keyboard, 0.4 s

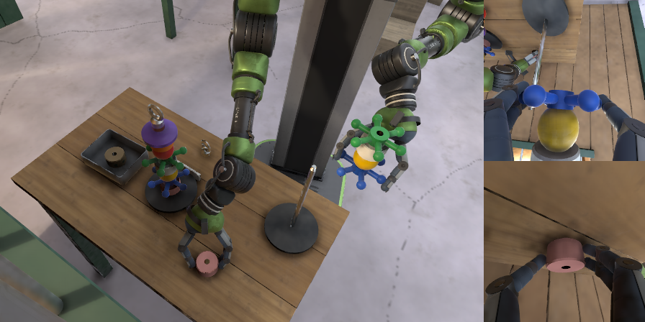R -42 855 312, 5 82 -57, 100 0 8, 54, tips 0 -36 145, 12 35 147, -12 35 146. L 288 612 430, -54 56 -63, 76 0 -65, 100, tips 0 58 146, 12 -60 147, -12 -58 147. Base. Camera 880, 4 81 58, 100 -5 0

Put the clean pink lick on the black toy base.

R> a1 r16 x20 thumb 0 13 -3 index 0 -9 -2 middle 0 -9 -2 L> x15
